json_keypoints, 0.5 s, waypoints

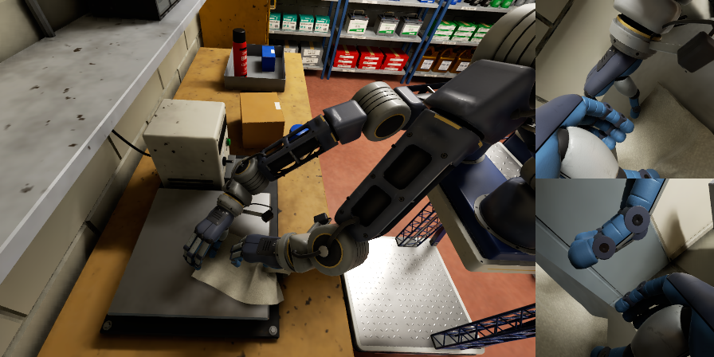R 913 223 88, 30 49 -82, 44 69 58, 39, tips 13 14 105, 18 66 105, 3 66 105, -10 66 102. L 802 230 116, 17 -4 -99, -95 26 -17, 42, tips 13 -12 104, 18 -67 105, 3 -67 106, -11 -68 102. Camera 794 441 618, -3 -66 -75, -100 -2 5
{"right": {"points": [876.8, 164.0, 185.8, 900.0, 202.3, 70.6, 925.9, 243.4, 104.8], "thumb": [12.6, 13.6, 104.6], "index": [17.6, 65.7, 105.4], "middle": [3.4, 65.6, 105.2], "ring": [-10.3, 66.0, 102.2]}, "left": {"points": [782.4, 235.8, 234.7, 772.6, 238.5, 111.1, 831.9, 222.5, 121.8], "thumb": [12.7, -12.1, 104.3], "index": [17.8, -66.7, 105.2], "middle": [2.9, -67.4, 105.6], "ring": [-10.7, -67.7, 102.1]}}

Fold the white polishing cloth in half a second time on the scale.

{"right": {"points": [893.7, 157.0, 182.0, 920.7, 188.6, 64.6, 955.6, 230.1, 102.5], "thumb": [11.2, 7.0, 104.9], "index": [17.5, 65.2, 105.4], "middle": [3.4, 64.9, 104.8], "ring": [-10.4, 66.2, 102.2]}, "left": {"points": [798.4, 232.6, 267.9, 779.7, 238.4, 145.1, 841.0, 218.7, 151.9], "thumb": [12.8, -10.7, 104.3], "index": [17.7, -67.7, 105.2], "middle": [3.0, -68.6, 105.5], "ring": [-10.7, -69.0, 102.1]}}
